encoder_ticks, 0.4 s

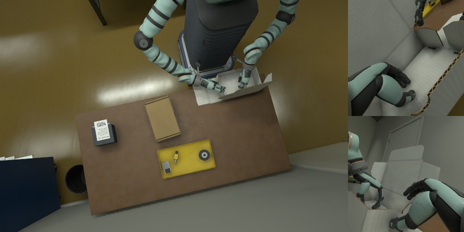R joints 36 57 -72 95 37 32 31, 438 -116 788, 14 81 -57, 74 31 60, 55, tips 13 5 104, 18 72 105, 3 72 105. L joints 26 16 -48 102 21 -85 78, 434 14 732, 4 -10 -99, -99 14 -5, 17, tips 14 -29 102, 17 -59 105, 4 -59 104. Torso joints 235. Base. Camera 706 -438 1975, -13 3 -99, 22 97 0
2455,2699,1233,3126,2470,2418,2406,55,13,5,104,18,72,105,3,72,105,2341,2235,1505,3214,2285,1086,2936,17,14,-29,102,17,-59,105,4,-59,104,235,0,0,2048

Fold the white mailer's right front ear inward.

2493,2651,1215,3151,2508,2302,2448,51,12,9,105,18,72,105,3,72,105,2339,2236,1499,3200,2281,1101,2936,26,13,-20,104,18,-59,106,4,-59,105,235,0,0,2048
